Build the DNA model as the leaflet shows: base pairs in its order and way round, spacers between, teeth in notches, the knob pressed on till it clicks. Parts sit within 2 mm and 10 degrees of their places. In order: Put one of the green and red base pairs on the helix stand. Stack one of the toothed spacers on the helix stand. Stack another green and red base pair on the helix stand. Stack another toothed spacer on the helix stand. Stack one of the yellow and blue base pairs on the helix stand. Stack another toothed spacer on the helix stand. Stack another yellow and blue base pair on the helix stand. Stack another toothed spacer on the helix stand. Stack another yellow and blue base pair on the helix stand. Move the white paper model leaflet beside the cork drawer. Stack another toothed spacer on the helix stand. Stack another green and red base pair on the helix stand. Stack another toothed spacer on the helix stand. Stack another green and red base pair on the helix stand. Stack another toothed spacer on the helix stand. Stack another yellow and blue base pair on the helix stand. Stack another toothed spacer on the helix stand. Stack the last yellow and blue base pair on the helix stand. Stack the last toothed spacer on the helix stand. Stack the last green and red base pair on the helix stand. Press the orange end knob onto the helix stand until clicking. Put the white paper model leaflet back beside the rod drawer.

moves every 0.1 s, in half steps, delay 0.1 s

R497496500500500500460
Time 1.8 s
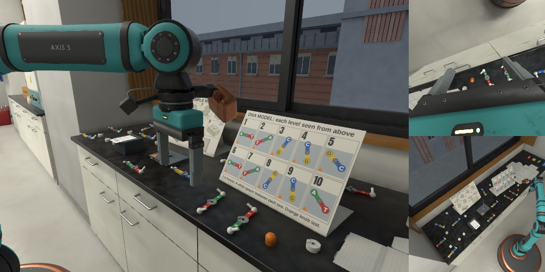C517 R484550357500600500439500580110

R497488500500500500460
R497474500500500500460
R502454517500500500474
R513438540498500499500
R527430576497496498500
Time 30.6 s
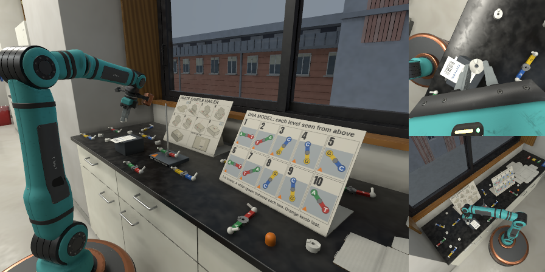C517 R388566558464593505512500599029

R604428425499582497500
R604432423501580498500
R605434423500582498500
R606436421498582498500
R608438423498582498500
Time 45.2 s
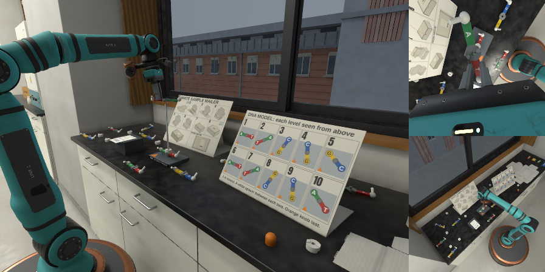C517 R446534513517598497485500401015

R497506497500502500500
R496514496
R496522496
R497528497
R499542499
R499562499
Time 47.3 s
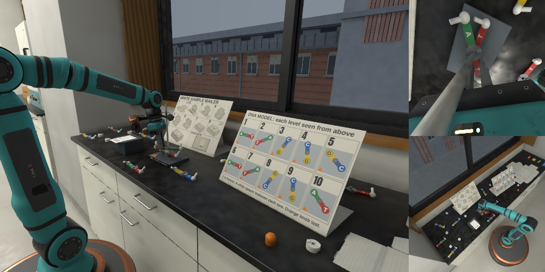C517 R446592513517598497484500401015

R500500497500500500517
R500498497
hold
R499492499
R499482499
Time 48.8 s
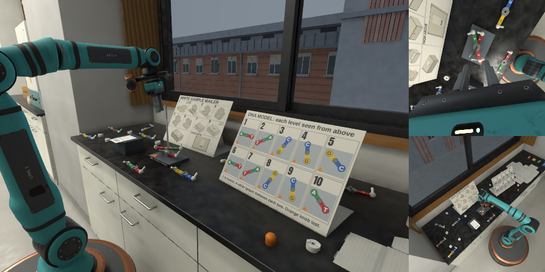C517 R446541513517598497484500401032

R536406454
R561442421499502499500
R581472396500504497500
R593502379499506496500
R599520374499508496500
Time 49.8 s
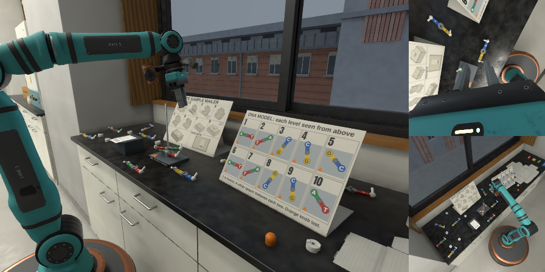C517 R479537472521598496476501403036

R594560380496512492500
R594562381496512492500
R595562381497512493500
R594562382497512493500
R595564382497512494500
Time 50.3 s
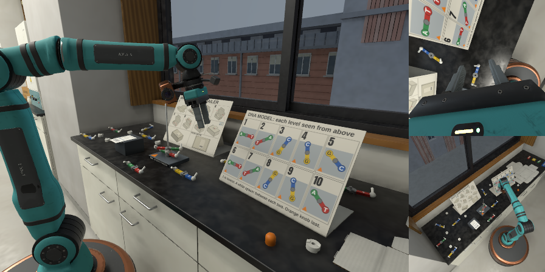C517 R502551444524597493467501406054

R593562382495512493500
R595562382495512493500
R593562382496512494500
R594562381496512494500
R593562381496512494500
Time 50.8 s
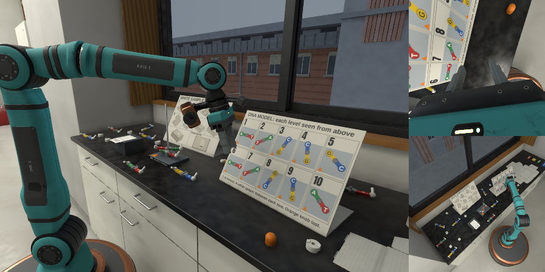C517 R520564421527596489460501408054

R593562382496512492500
R592564382496512493500
R592564382496510493500
R594564383495510495500
R592564384495508495500
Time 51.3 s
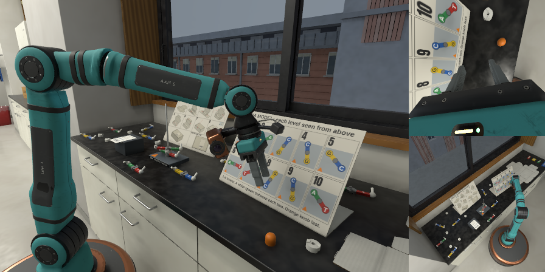C517 R541578396530594485453501412054

R590562387497508495500
R584560394
R574554407
R558546425
R539534451
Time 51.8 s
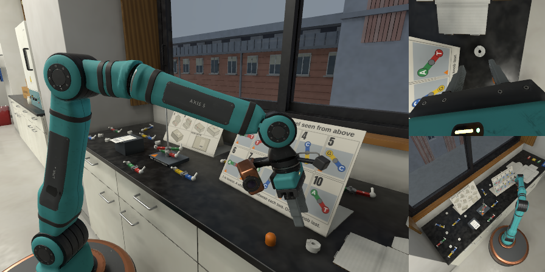C517 R560591373531594483449500414054

R522524473
R507514489
hold
hold
hold
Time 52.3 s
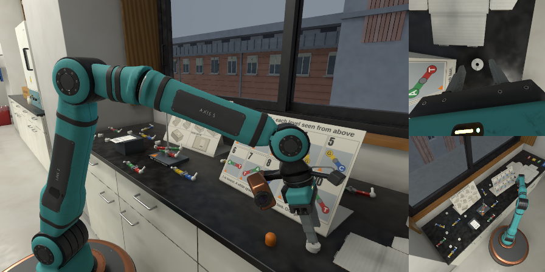C517 R564596368531593482449500414054

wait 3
R496496502
hold
hold
R498496502
hold
hold
R498510502
R498526502500502500500
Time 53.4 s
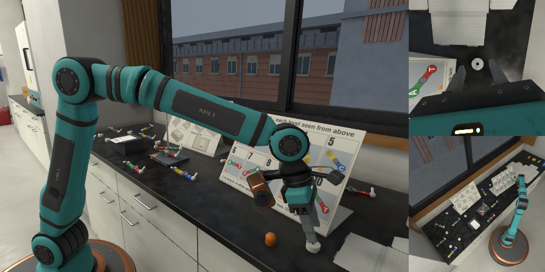C517 R564596368531593482449500414054

R500540502
R500542502
R498532502
R496522502500500500469
R496506500
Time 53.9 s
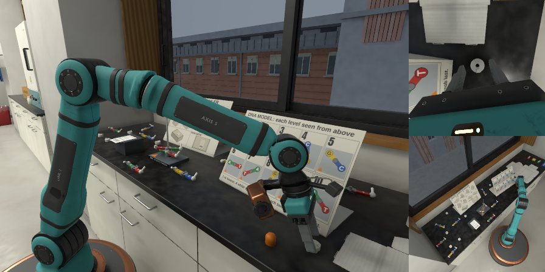C517 R564603368531593482448500414054

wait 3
R498496500500500500493
R498496500500500500504
hold
hold
R498480504
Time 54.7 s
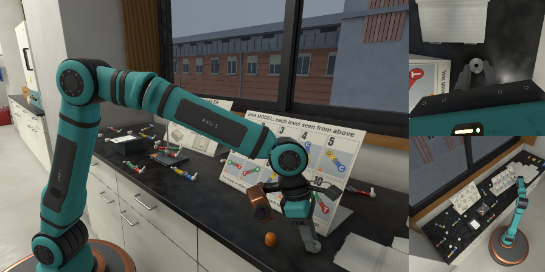C517 R564605368530593482448500414029

R493462509
R474436531
R452422557500502500500
R430414587500506500500
R417416604500508500500
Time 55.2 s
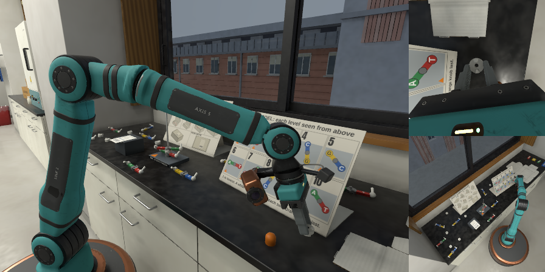C517 R559594374531593481448500415029

R410422615500510500500
R408428618500512500500
R404432621502514500500
R405436624502514500500
R402440624502512500500
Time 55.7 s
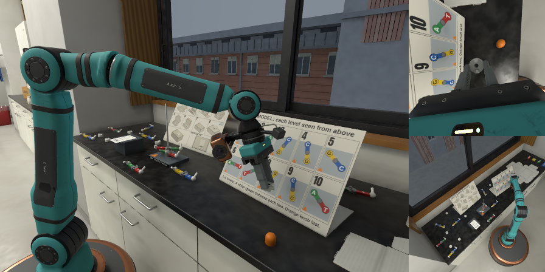C517 R540578399529593478440500420029

R404440623500512502500
R402442623502514502500
R403442625502514502500
R402442626502514500500
R402444626502514500500
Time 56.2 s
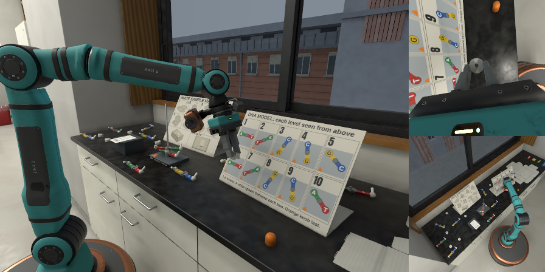C517 R519566426527593475432500426029

R402444625502514502500
R403444625502514502500
R403444625500512502500
R401446626500512502500
R401446624502514502500
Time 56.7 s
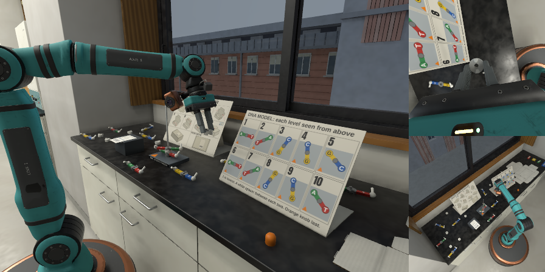C517 R498554454524593472425500434029

R402444626502514501500
R402446626502514501500
R404446627501514502500
R402448627502514501500
R402450628503512501500
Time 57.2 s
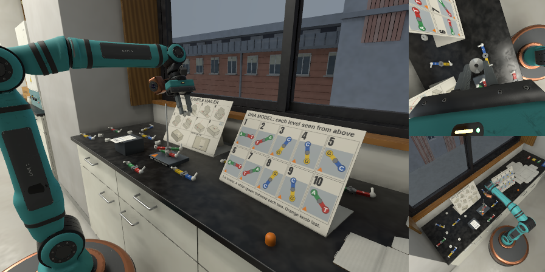C517 R477542481522593470418500442029

R403454624503510501500
R408458617501506502500
R420466602501504502500
R435478582
R457492555
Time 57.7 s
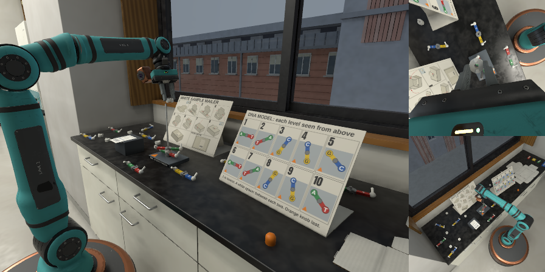C517 R457533506520593469415501447029

R474502534
hold
R495504504
hold
hold
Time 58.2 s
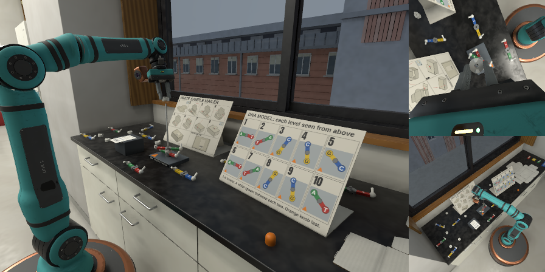C517 R453533512519593469415500447029

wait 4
R501498497
hold
hold
hold
R497506499
R497514499
R497526499
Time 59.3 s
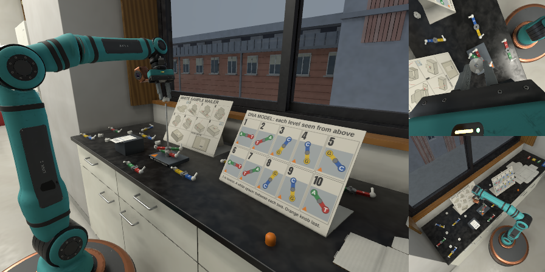C517 R453533512519593469415500447029

R499534498
R499558496
R499580498
R499606498
R499620498
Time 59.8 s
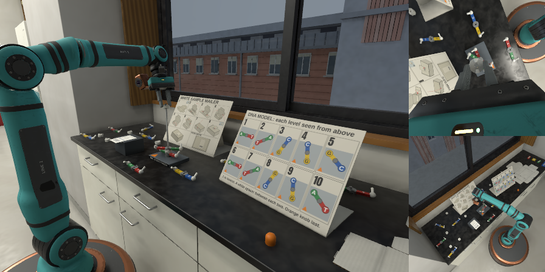C517 R453544512519593469415500447029

R499630498
R499630498
R499626498
R499618498
R499600498
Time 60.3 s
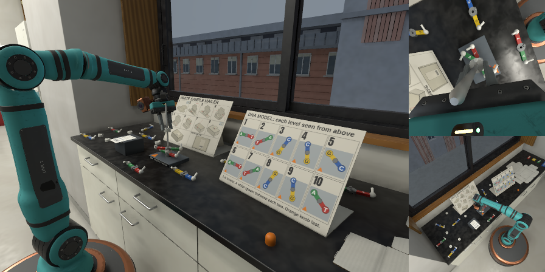C517 R453574512520593469415500447029

R499578498
R499550498
R499530498
R499512498
hold
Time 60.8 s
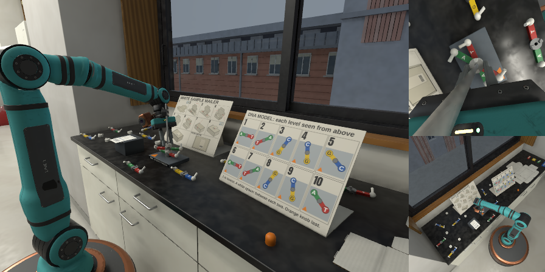C517 R453589512519593469415500447029

hold
R499498498500500500517
hold
R499496498
R499494498
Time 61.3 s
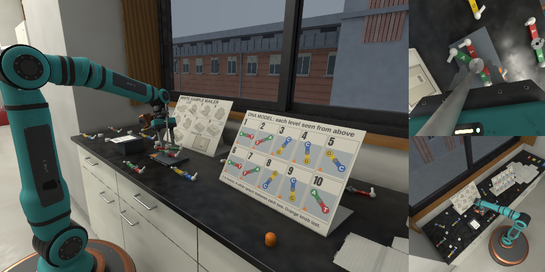C517 R453589512519593469415500447046

R499482498
R499464498
R499428498
R497396499
R497384499
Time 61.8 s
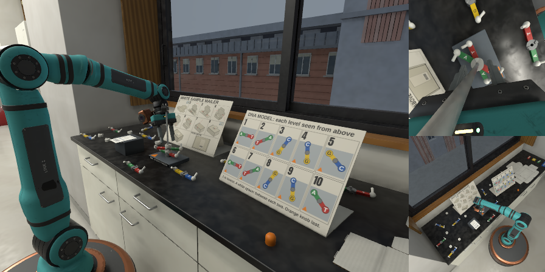C517 R453579512519593470415500447046

R496390501
R487414518
R471436543
R450462581500498500500
R431482612500492500500
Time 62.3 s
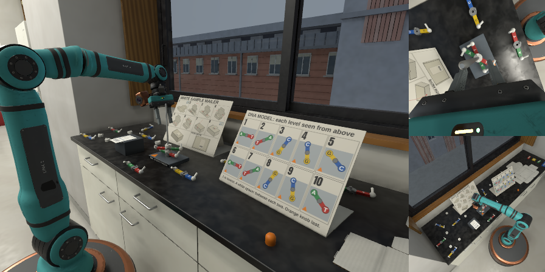C517 R450561517519593470415500447046

R421500630501478502500
R418512637503460503500
R420522639504440505500
R421528639505424505500
R423534640505416507500
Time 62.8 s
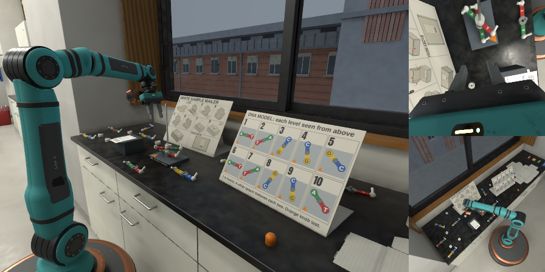C517 R434562545525594476432500427046

R424538640506414508492
R428538641505416509500
R430540641504416507500
R432540643503416508500
R436540644502414508500
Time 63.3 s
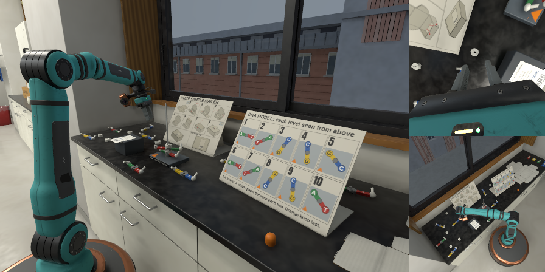C517 R416572580528596498495499400038

R438538646501414508500
R442538645500414508500
R443538647498414508500
R446540647497414508500
R445540648498414507500
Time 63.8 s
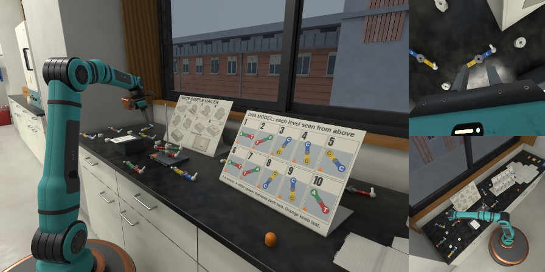C517 R404579609520597511550499414038

R446540649496416504500
R448542645498422504500
R451544639497434504500
R458544619499452504500
R465540596499470502500
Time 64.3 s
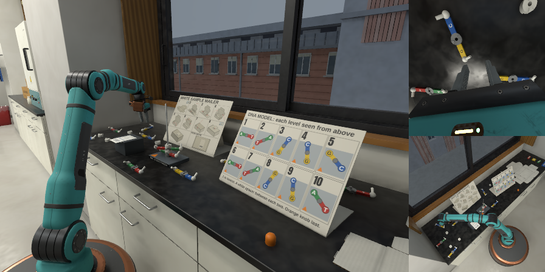C517 R393589640508598515590499455038

R479532563
R487526535
R496514512
hold
hold
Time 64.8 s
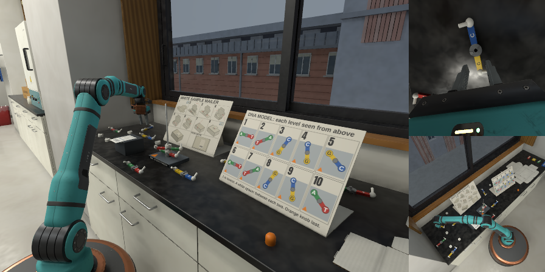C517 R389596652506599516593500464038

hold
hold
R501512498
R503528500
R503542500
R503544500
